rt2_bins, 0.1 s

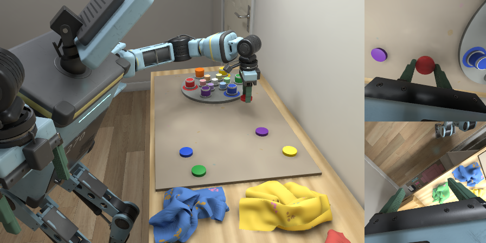R 342 -403 1125, 0 0 -100, 0 100 0, 110. L 553 465 890, 1 0 -100, -34 94 0, 46. Base. Camera 700 -668 1484, -30 79 -53, 95 32 -6

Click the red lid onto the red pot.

0 128 128 128 128 128 128 0 111 137 129 128 128 128 171 128 128 128
